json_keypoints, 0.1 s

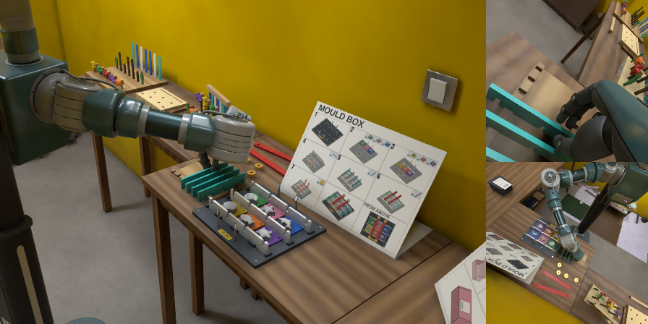R 505 -170 45, -1 0 -100, 23 97 0, 15, tips 16 32 125, 24 61 126, 7 62 125, -10 40 66, -21 40 59. Base. Camera -521 -1031 833, 71 50 -50, 59 -81 2
{"arm": {"points": [505.4, -170.2, 165.2, 500.7, -186.8, 45.1, 508.9, -153.0, 45.2], "thumb": [15.5, 31.9, 124.6], "index": [24.0, 61.4, 125.7], "middle": [6.5, 62.0, 125.1], "ring": [-9.9, 39.9, 65.9], "little": [-21.0, 39.5, 59.2]}, "base": [0.0, 0.0, 0.000]}

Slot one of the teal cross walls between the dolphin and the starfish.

{"arm": {"points": [504.5, -169.5, 161.9, 500.4, -186.4, 41.9, 508.7, -152.5, 41.9], "thumb": [15.6, 32.0, 124.5], "index": [24.0, 61.6, 125.8], "middle": [6.5, 62.7, 125.1], "ring": [-10.0, 39.9, 65.9], "little": [-21.3, 39.6, 58.4]}}
